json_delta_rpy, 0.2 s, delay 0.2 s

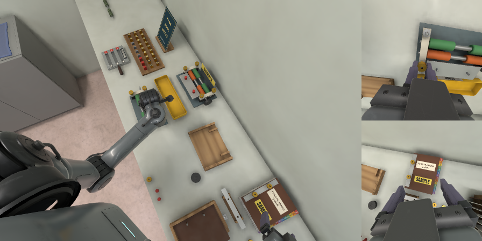R 331 -300 202, 57 0 -82, 0 -100 0, 94. L 368 348 81, 0 0 -100, 48 88 0, 22. Base. Head 42 69. Camera 202 37 902, 27 24 -93, 66 -75 0

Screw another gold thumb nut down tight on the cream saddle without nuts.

{"left": {"position": {"x": 0.4, "y": 0.2, "z": -0.2}, "rotation": {"roll": 0.0, "pitch": -0.1, "yaw": -3.0}, "grip": 0.00}}
